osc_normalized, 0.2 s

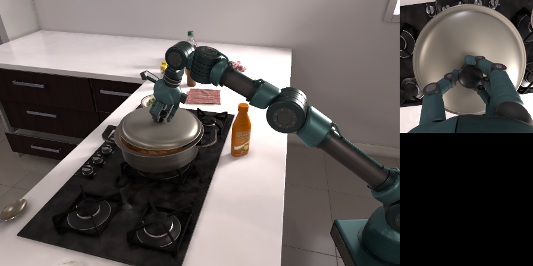R 770 -321 216, 34 -15 -93, -38 -93 1, 30, tips 0 -21 143, 35 4 142, 12 31 146, -12 24 147, -35 13 145. Camera 647 619 745, -2 -84 -54, -100 2 0

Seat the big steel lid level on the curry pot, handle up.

[0.023, -0.018, -0.069, 0.006, 0.018, 0.000, 0.75, 0.000, 0.000, 0.000, 0.000, 0.000, 0.000, 0.000, 0.000, 0.000, 0.000, 0.000, 0.000, 0.000, 0.000, 0.000]
